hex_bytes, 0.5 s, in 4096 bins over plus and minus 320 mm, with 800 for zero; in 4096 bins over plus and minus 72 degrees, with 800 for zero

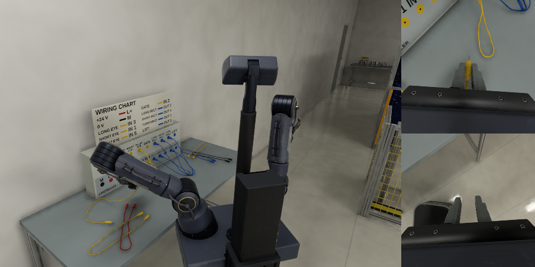R 452 636 1354, -16 93 34, 90 0 44, 26. L -318 776 1200, 9 71 70, 99 -1 -12, 12. Base. Camera 890, 1 37 93, 100 -2 0

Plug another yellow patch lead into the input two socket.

801803802800800800C3191E7E0945A6E80558FFF6800800800
